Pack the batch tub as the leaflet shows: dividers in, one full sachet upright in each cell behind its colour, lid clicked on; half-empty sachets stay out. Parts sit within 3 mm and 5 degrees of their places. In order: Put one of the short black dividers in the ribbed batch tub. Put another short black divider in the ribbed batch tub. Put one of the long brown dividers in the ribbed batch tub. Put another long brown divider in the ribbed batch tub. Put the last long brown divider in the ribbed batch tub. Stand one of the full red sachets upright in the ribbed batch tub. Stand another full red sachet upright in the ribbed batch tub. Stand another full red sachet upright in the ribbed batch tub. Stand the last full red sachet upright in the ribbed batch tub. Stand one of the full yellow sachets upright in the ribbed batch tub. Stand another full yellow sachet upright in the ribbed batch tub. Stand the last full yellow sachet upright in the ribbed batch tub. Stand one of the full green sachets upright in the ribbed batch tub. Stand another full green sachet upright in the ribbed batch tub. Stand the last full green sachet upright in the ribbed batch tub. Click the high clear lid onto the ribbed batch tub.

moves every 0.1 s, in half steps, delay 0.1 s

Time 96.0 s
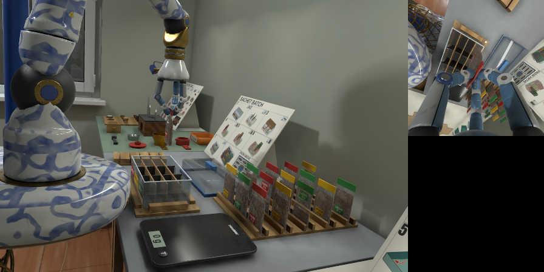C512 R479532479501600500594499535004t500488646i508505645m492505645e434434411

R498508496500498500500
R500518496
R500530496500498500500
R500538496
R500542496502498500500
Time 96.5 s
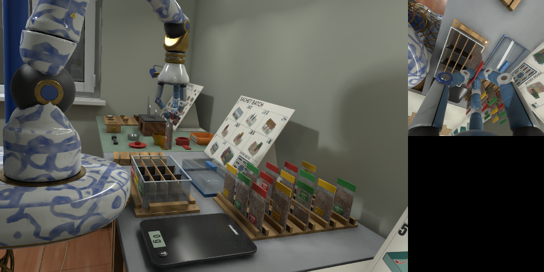C512 R479537479501600500593499536004t500489646i508505645m492505645e437435413

R498544496
R498544496500498500500
R498538496
R498522496
hold
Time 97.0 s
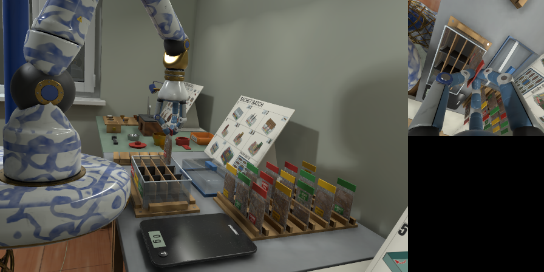C512 R479548479501600499593500538004t500489646i508504645m492505645e442437416

Ri499500500
R498500496
hold
hold
hold
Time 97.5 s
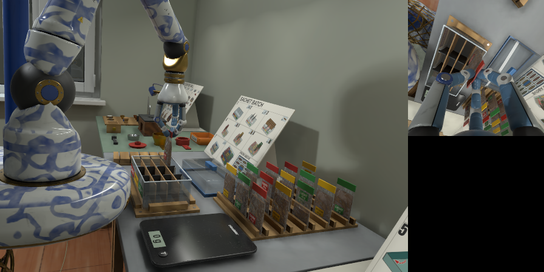C512 R479548479501600500593499538004t500489646i508505645m492505645e442437416

hold
R498516496
R498532496
R500544498e553530543
R500548498
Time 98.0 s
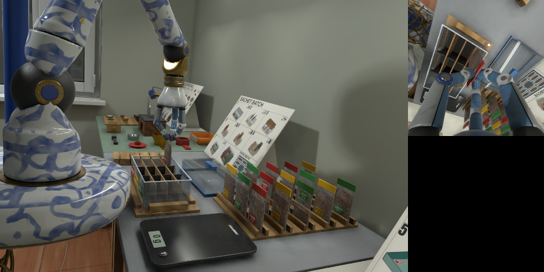C512 R479553479501600499593500538004t500489646i507505645m492505645e445438419

R500542498
R498532496
R496518496
R498508496
Rt500499500i501501500m499500500
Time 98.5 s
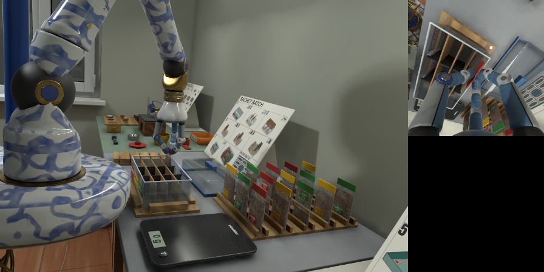C512 R480562479501600500593499538003t500489646i507505645m492505645e449441422

R498500498t500497501i505502501m496502501
Rt500495501i507503501m494503501
Ri506503501m495503501
hold
R498498496t500497500i503502501m497502501
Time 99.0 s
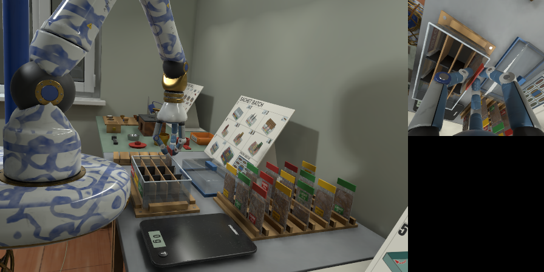C512 R480562479501600500593499538015t500484647i514508646m487508646e449441422

R498484496t500497500m497502500
R496468496
R496462496502502500500i501501500
R496466496502504502500
R498480496
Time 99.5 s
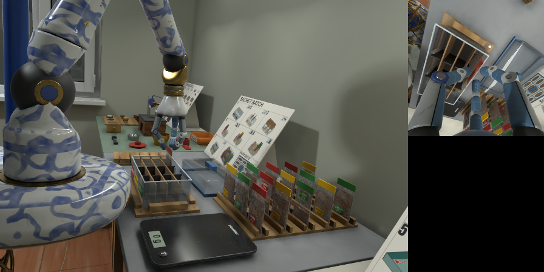C512 R480555479501600501593499537021t500481647i516509647m484510646e445438418

R498494496500502502500
hold
hold
R508480496
R526464494
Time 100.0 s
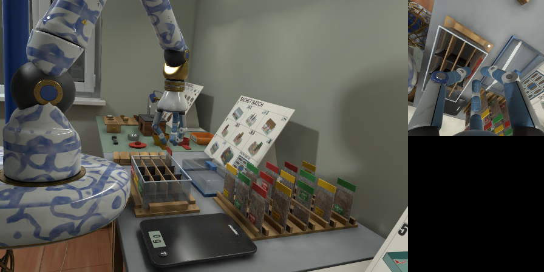C512 R480553479500600500594500535022t500481647i516509647m483510646e445438418

R558476489502500498500
R588496487
R602506485500500498500
R604508485
R606508483502500496500
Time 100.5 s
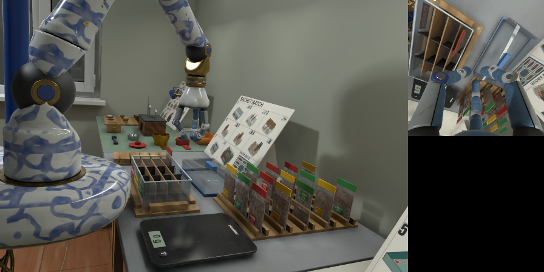C512 R501550477501600500594499535022t500481647i516509647m483510646e455442418

R608510485
R606510485502500496500
R604508485
R604508483502498496500
R606510483
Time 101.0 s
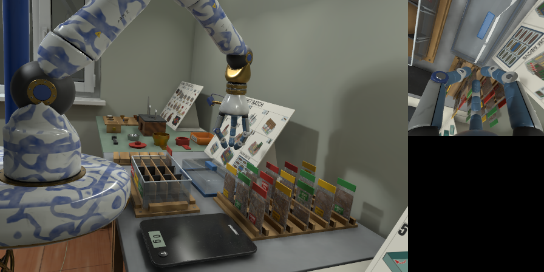C512 R531552474502600501594498535022t500481647i516509647m483510646e472453420

R604510485502500494500
R604508485
R600508485
R594510485
R574508487
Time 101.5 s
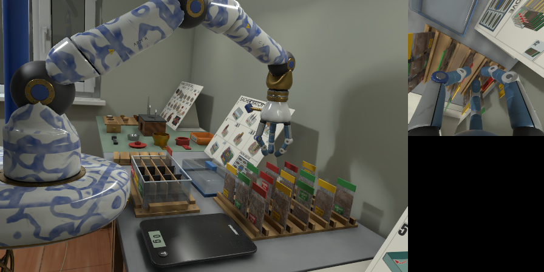C512 R560554470503600502593496535022t500481647i516509647m483510646e489474423

R548508489
R518506490500500496500
hold
hold
hold
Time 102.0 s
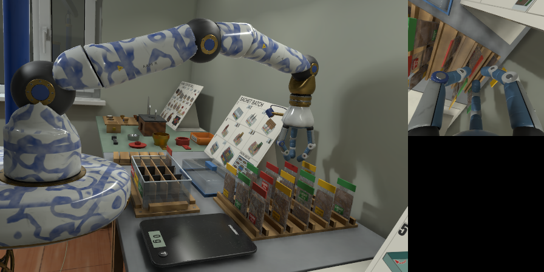C512 R571555469505600502593495535022t500481647i516509647m483510646e493483425

hold
hold
hold
R488502496
hold
hold
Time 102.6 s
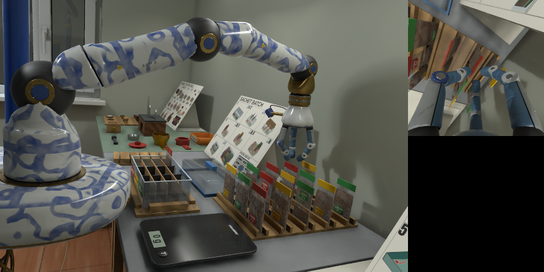C512 R571555469505600502593495535022t500481647i516509647m483510646e493482425

hold
R492518492502500498500
R496536492
R496542492
R492538494
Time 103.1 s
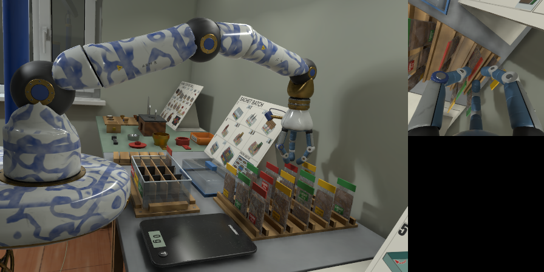C512 R571560469505600502593494535022t500481647i516509647m483510646e494485425

R490522494502498498500
hold
R490500492
Rt500503500i497498500m502499500
Rt500505500i495497500m504498500
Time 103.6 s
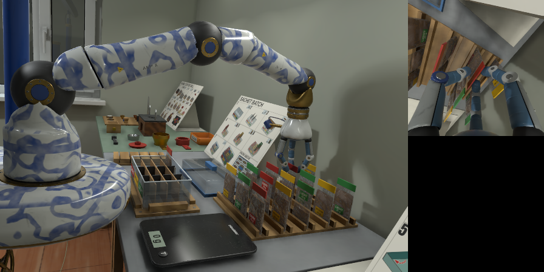C512 R571564469506600503593493536022t500481647i516509647m483510646e494484425

R492500494t500505500
Rt500505500i496497500m504498500
Rm504498500
Rt500502499i496498498m502498499
Rt500501500i499500500m501499500
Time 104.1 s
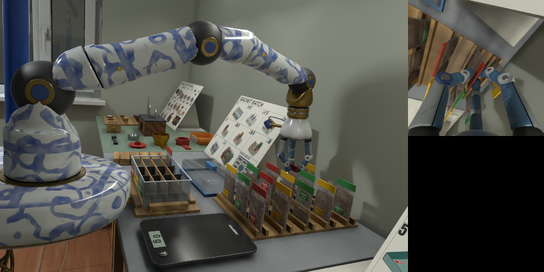C512 R571564469506600503593493536009t500488647i511506647m489507646e494484425

Rt500502499i497498498m502498499
hold
hold
hold
hold
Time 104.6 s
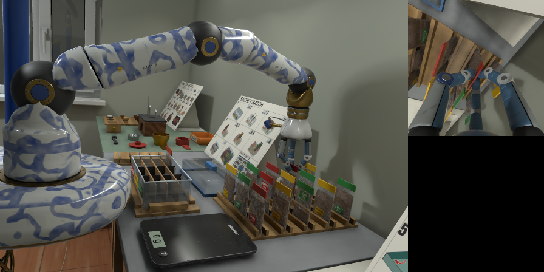C512 R571564469506600503593493536005t500489646i509505646m490505646e494484425

R490494494
R488486492
R486472492
R484456492
R480440490
